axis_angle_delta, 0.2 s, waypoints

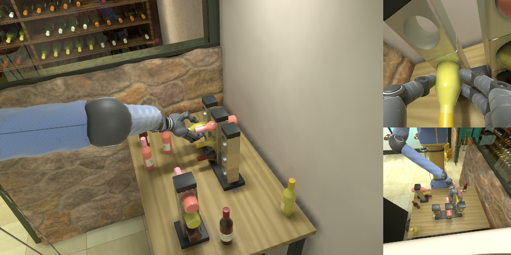R 987 222 163, 78 31 -55, 0 -87 -49, 39, tips 0 -30 176, 15 31 178, -15 32 177. Base. Camera 688 -831 1010, 20 77 -61, 95 -31 -8

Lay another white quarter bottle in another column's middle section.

position: 0.3 -0.1 0.1; rotation: 0.04 -1.00 0.03 0.3; gripper: 2.5; thumb: 0.0 1.9 -0.6; index: 0.0 -1.6 -0.4; middle: 0.0 -1.4 -0.4
base: 0.0 0.0 0.0
